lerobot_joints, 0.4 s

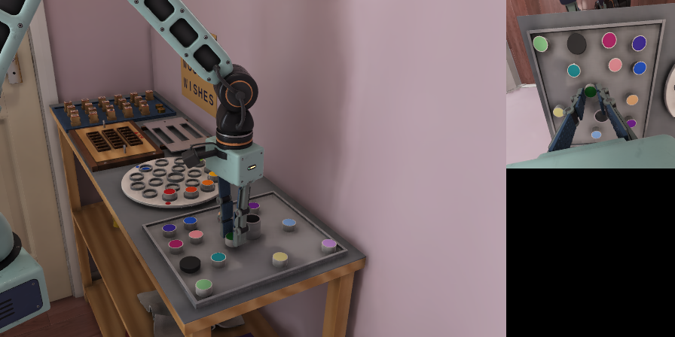R joints 2 26 -21 115 14 41 -28, 439 -143 47, 0 0 -100, 6 100 0, 26. Torso joints 336. Camera -102 -724 568, 64 63 -44, 71 -70 3
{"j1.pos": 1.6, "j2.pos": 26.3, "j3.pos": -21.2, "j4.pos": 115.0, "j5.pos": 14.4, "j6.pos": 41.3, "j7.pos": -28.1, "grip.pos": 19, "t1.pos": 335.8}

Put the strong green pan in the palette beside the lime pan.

{"j1.pos": -6.0, "j2.pos": 24.1, "j3.pos": -21.1, "j4.pos": 112.4, "j5.pos": 12.3, "j6.pos": 45.9, "j7.pos": -18.0, "grip.pos": 12, "t1.pos": 335.8}
